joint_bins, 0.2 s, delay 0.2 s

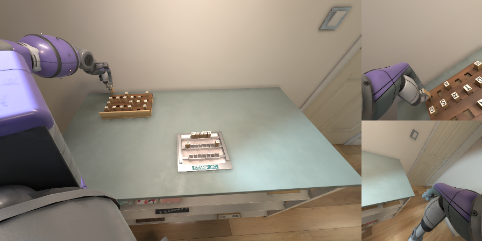R joints 19 121 17 131 86 -52 59, 441 -261 317, 0 0 -100, 100 0 0, 96, tips 15 -12 123, 21 106 124, 4 106 125, -13 107 122. L joints 103 98 -105 62 93 -31 19, 318 768 102, 0 0 -100, -64 -76 0, 3, tips 15 -34 124, 16 -58 126, 6 -44 68, -10 -40 59. Torso joints 424. Base. Head 46 47. Camera 144 57 525, 47 49 -74, 72 -69 0

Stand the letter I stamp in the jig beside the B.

128 128 128 128 128 128 128 255 128 128 128 128 128 128 128 128 128 128 128 128 121 140 138 179 82 111 185 0 128 128 128 128 128 128 128 128 126 128 127 127 128 128 128 128 128 128
